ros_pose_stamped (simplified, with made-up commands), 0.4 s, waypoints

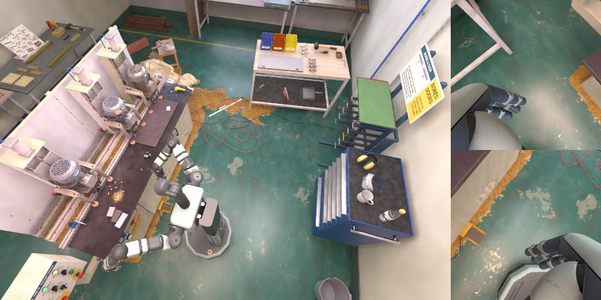R 432 -200 144, 25 61 -75, -15 -74 -65, 81, tips 13 -11 103, 18 88 105, 3 90 105, -11 90 102. L 479 427 143, 24 -60 -76, 6 -77 63, 81, tips 13 11 103, 18 -90 104, 3 -90 105, -11 -90 102. Base. Camera -311 271 1803, 14 -48 -87, -97 -25 -2
right_pose: {position: {x: 0.4322, y: -0.1996, z: 0.1444}, orientation: {x: -0.929, y: 0.117, z: -0.094, w: 0.339}}
right_gripper: {position: 0.0806}
right_thumb: {thumb_x: 0.0127, thumb_y: -0.0107, thumb_z: 0.1032}
right_index: {index_x: 0.0176, index_y: 0.0881, index_z: 0.1046}
right_middle: {middle_x: 0.0033, middle_y: 0.0895, middle_z: 0.1051}
right_ring: {ring_x: -0.0105, ring_y: 0.0899, ring_z: 0.1022}
left_pose: {position: {x: 0.4791, y: 0.4271, z: 0.1431}, orientation: {x: 0.936, y: 0.069, z: 0.104, w: 0.329}}
left_gripper: {position: 0.0806}
left_thumb: {thumb_x: 0.0128, thumb_y: 0.0111, thumb_z: 0.1031}
left_index: {index_x: 0.0176, index_y: -0.0896, index_z: 0.1040}
left_middle: {middle_x: 0.0031, middle_y: -0.0900, middle_z: 0.1055}
left_ring: {ring_x: -0.0108, ring_y: -0.0903, ring_z: 0.1023}
base: {forward: 0.0000, left: 0.0000, turn_left: 0.000}

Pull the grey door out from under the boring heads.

right_pose: {position: {x: 0.4029, y: -0.1925, z: 0.1336}, orientation: {x: -0.960, y: 0.045, z: -0.014, w: 0.278}}
right_thumb: {thumb_x: 0.0125, thumb_y: -0.0103, thumb_z: 0.1033}
right_index: {index_x: 0.0178, index_y: 0.0890, index_z: 0.1043}
right_middle: {middle_x: 0.0033, middle_y: 0.0887, middle_z: 0.1051}
right_ring: {ring_x: -0.0106, ring_y: 0.0899, ring_z: 0.1022}
left_pose: {position: {x: 0.4480, y: 0.3997, z: 0.1301}, orientation: {x: 0.961, y: -0.034, z: -0.009, w: 0.273}}
left_thumb: {thumb_x: 0.0123, thumb_y: 0.0101, thumb_z: 0.1039}
left_index: {index_x: 0.0176, index_y: -0.0897, index_z: 0.1043}
left_middle: {middle_x: 0.0030, middle_y: -0.0903, middle_z: 0.1048}
left_ring: {ring_x: -0.0107, ring_y: -0.0903, ring_z: 0.1023}
base: {forward: 0.0001, left: 0.0000, turn_left: 0.000}
